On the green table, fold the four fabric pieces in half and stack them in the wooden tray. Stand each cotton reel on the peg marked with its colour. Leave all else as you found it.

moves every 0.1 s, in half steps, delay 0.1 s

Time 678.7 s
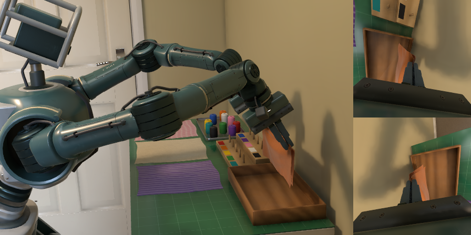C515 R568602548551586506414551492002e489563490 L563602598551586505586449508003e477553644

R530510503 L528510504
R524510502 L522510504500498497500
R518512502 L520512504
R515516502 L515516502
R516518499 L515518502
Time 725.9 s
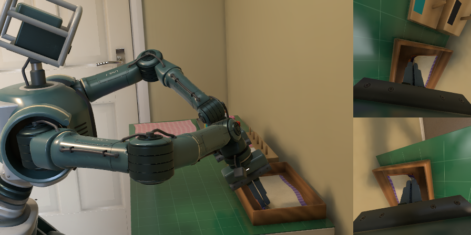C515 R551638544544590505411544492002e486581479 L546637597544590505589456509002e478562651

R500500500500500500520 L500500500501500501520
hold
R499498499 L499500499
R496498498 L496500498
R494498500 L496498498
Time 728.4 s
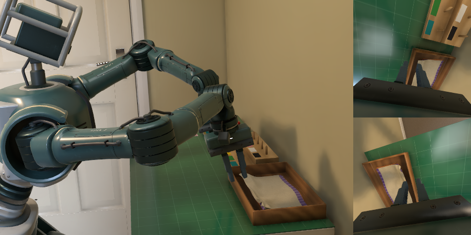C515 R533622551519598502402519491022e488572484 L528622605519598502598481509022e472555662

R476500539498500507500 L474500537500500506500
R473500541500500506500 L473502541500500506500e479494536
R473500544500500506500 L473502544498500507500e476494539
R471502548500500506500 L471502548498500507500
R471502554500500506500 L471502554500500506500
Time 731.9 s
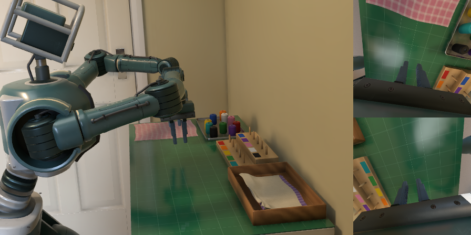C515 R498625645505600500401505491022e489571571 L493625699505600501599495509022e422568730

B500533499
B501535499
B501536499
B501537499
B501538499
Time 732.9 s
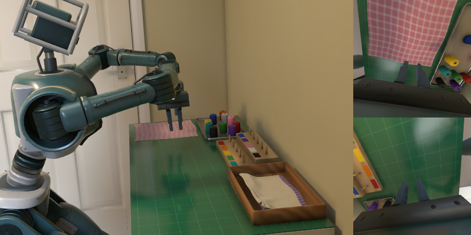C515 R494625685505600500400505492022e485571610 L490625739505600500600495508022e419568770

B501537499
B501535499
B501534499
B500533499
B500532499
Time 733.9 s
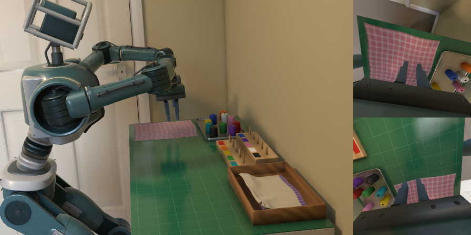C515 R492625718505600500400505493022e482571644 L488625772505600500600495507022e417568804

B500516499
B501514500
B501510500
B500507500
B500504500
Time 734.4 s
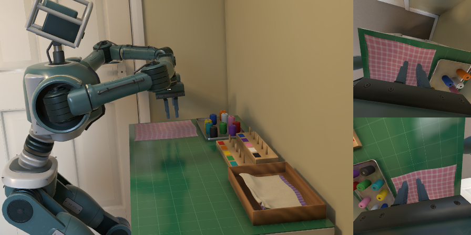C515 R491625725505600500400505493022e481571650 L488625778505600500600495507022e417568811

hold
hold
hold
hold
R487512504500500503522 L487512504500500503522
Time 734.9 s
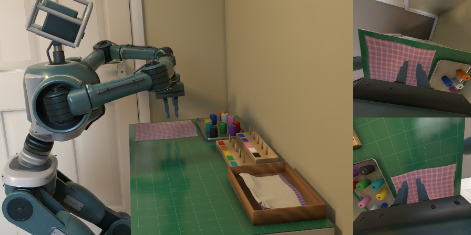C515 R491625725505600500400505493022e481571651 L488625779505600500600495507022e417568811

R477524508 L473524506498498504500
R473530509500498506500 L470530506498498504500
R476528509500498506500 L473528506500500506500
R480528508 L477528505
R483526505500500503500 L480526505500498503500
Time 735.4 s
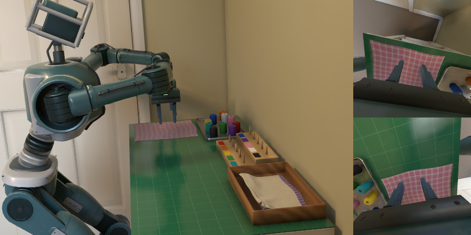C515 R485633728502600500400502492044e481575653 L481632781501600500600499508044e412573813

R487524504 L486524502
R491526502 L493526501
R496526501 L496526501
R500526500 L497526500
R500524500 L500524500
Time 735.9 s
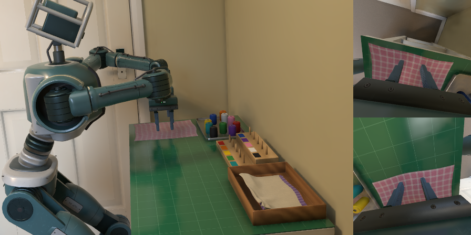C515 R483640728501600500400501492044e481579654 L478639781500600500600500509044e411575814

R500524500 L500524500
R500522500 L500520500
R500518500 L500516500
R500512500 L500512500
R500510500 L500510500
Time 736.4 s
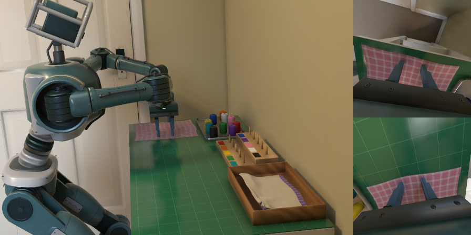C515 R483645728501600500400501492044e481582654 L478644781500600500600500508044e411576814

R500508500 L500508500
R500506500 L500506500
hold
hold
R500504500499500501492 L500504500499500501492
hold
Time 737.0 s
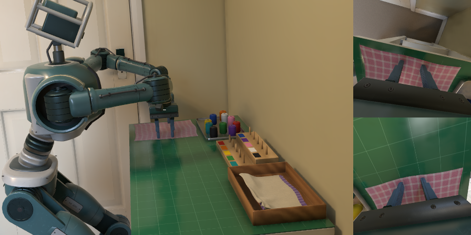C515 R483646728500600500400500492041e481582654 L478645781500600500600500508043e412576814

R500504500500500500492 L500504500500500500492
R500504500500500500492 L500504500500500500492
R500504500500500500492
R500504500500500500492 L499504501499500501492
R500504500500500500492
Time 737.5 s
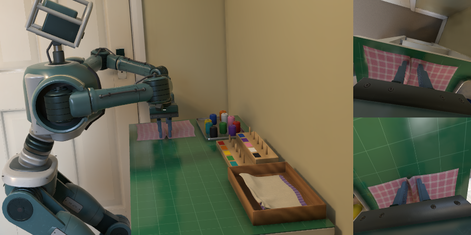C515 R483646728500600500400500492021e481582654 L479645781501600500600499508021e412576814

R503504500500500500492 L499504501501500501492
R503504500500500500492
R500504500500500500495 L500504500500500500495
R500504500500500500497
R500504500500500500497 L497504500499500501497
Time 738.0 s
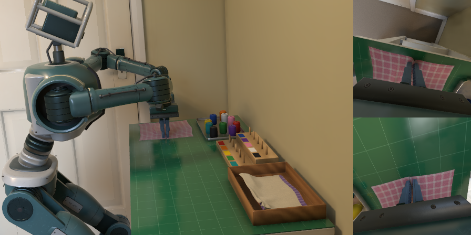C515 R483646728500600500400500492003e481582654 L479645781501600500600499508006e412576814

hold
L499504501
R500504500500500500497
L499504501500500500497
hold
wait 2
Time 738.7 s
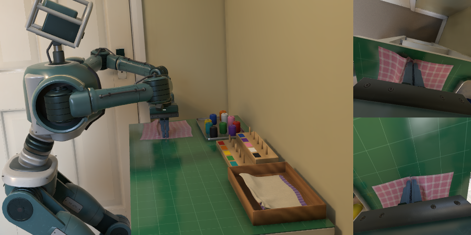C515 R483646728500600500400500492002e481582654 L479645781501600500600499508002e412576814

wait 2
R499482499 L499484501
R499462499 L499462501
R501452499 L501452499
R501452499 L501452499
R500454497 L501456499
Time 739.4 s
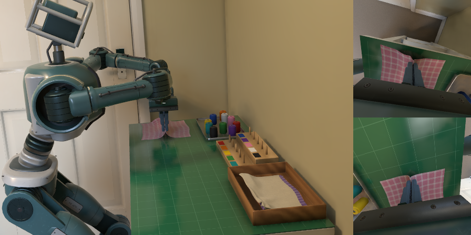C515 R483637728500600500400500492002e481578653 L479636781501600500600499508002e410575814

R502456496 L500458497
R500458497 L500458497
R500462497 L500462497
R502464496 L500464497
R502466496 L502466496
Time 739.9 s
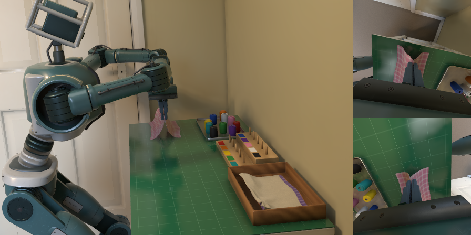C515 R483625727500600500400500492002e481572652 L478625780501600500600499508002e410573814

R502468493 L503468494
R502470490 L503470492
R504470483 L505470485
R505470479 L506472480
R508472473500500497500 L507472475501500499500
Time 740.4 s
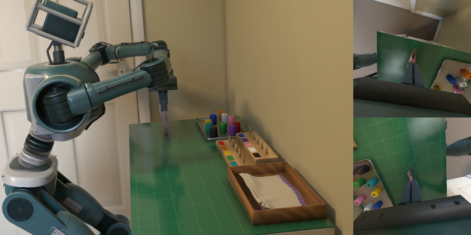C515 R484616724500600500400500492002e481567649 L479616777500600500600500508002e413570813

R510474469 L508472468500500497500
R512474462500500497500 L510474464500500497500
R512474459500500497500 L513476461500500497500e522472488
R513476455499500496500 L513476455500500494500
R515478451 L515476451
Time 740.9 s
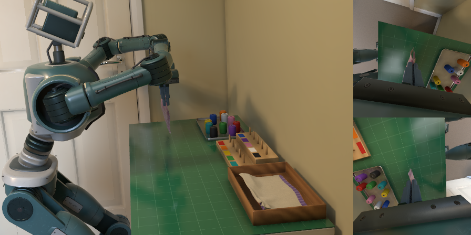C515 R487609713504600500400504492002e483563639 L482609766504600500600496508002e419563809

R515478448500498497500 L516478450500498497500
R518480446500498494500 L518480446500498494500
R519482441 L517482441500500494500
R520482439499500496500 L518482440500500494500e537468472
R520484436500500494500 L518484437500500494500e537468469
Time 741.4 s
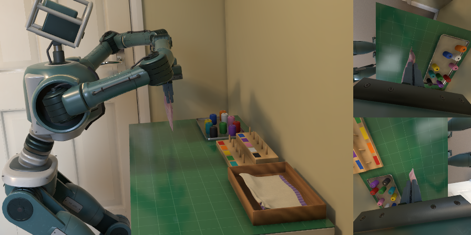C515 R491604698508600501401508491002e484561623 L487603750508600501599492509002e429556803

R518486440500500494500 L517486441e535472468
R510492464 L510494464500500497500
R503498489 L503498489
hold
hold
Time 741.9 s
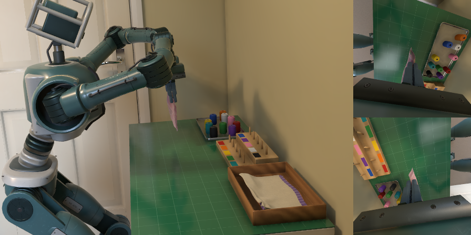C515 R494602689510599501401510491002e483561615 L489601742511599501599489509002e434552798

hold
hold
hold
hold
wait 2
B500498500
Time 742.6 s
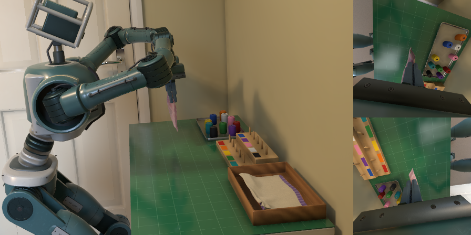C515 R494602689510599501401510491002e483561615 L489601742510599501599489509002e434552798

B500495500
B500492500
B500489500
B500486500
B499484500
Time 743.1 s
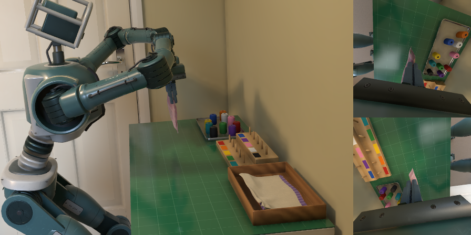C515 R494602684510599501401510491002e483561610 L489601737510599501599489509002e434552794

B499481500
B500477500
B500475500
B499473500
B499471501
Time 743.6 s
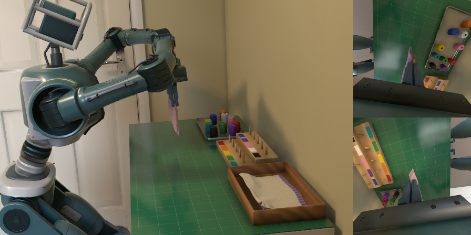C515 R495602672510599501401510491002e484561598 L490601724510599501599490509002e435552781

B499469501
B500467500
B500465500
B499464500
B499463500
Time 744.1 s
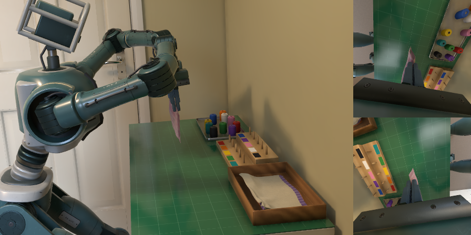C515 R497602653510599501401510491002e486561579 L492601706510599501599490509002e437552762

B499463500
B499462500
B499462500
B499461501
B499461501
